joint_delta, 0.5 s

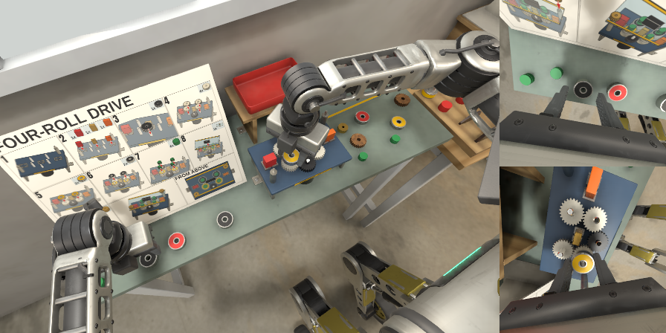R joints 103 3 -90 79 -78 93 -39, 432 54 104, 0 0 -100, -91 -41 0, 39. L joints 97 76 -94 93 92 -93 11, 421 443 43, 0 0 -100, -11 -99 0, 53. Torso joints 323. Camera 211 267 624, 42 -20 -89, -51 -86 -4

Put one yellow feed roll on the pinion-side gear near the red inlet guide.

R483501489507487484503461
